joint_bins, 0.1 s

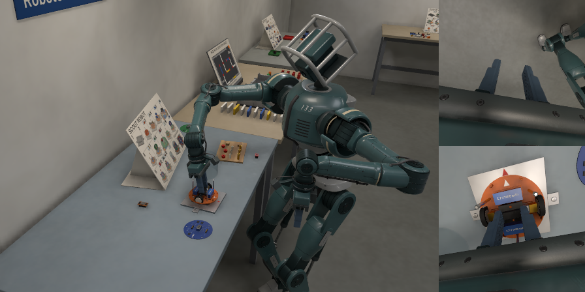R joints 91 19 -105 77 -74 73 -81, 491 -47 910, -14 14 -98, 71 71 1, 29. L joints 118 83 -112 119 -84 94 -2, 356 379 1023, 0 0 -100, -60 -80 1, 37. Torso joints 414. Base. Camera 1040 1164 1819, -40 -78 -48, -90 43 4

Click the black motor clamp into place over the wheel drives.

128 128 128 128 128 128 128 0 128 128 128 128 128 128 128 86 128 128 128 128
